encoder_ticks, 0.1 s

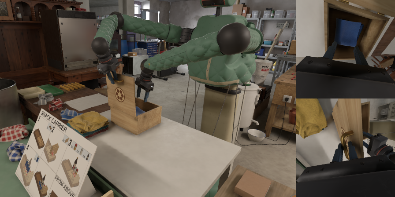R joints 105 32 -114 90 -61 90 -46, 785 -147 323, -38 -5 -92, -92 -12 38, 18. L joints 96 22 -112 115 84 -57 100, 621 -106 197, 3 -22 -97, 11 -97 23, 54. Torso joints 791. Camera 1326 798 616, -60 -72 -35, -77 63 2
3248,2413,747,3076,1349,3073,1523,18,3142,2296,774,3353,3001,1402,3187,54,791

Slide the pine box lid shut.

3250,2413,749,3076,1352,3076,1524,12,3156,2340,773,3390,3003,1388,3188,54,787
